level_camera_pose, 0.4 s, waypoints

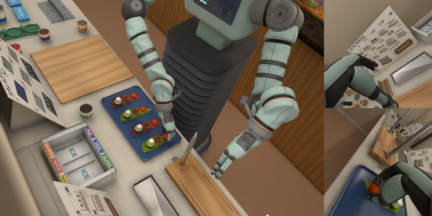R 173 883 605, 0 100 0, 34 0 -94, 21, tips 12 22 104, 18 56 105, 3 55 105. L 283 623 361, 0 100 0, 69 0 73, 81, tips 13 10 103, 18 -89 104, 3 -90 105. Base. Camera 908, 13 76 64, 98 -17 0
R543721401500600500534500406021t500500500i500500500m500500500 L571656340500600500569500573081t500500500i500500500m500500500 B500500500

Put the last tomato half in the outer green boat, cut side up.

R543719401500600500534500406026t500498500i500503500m500505500
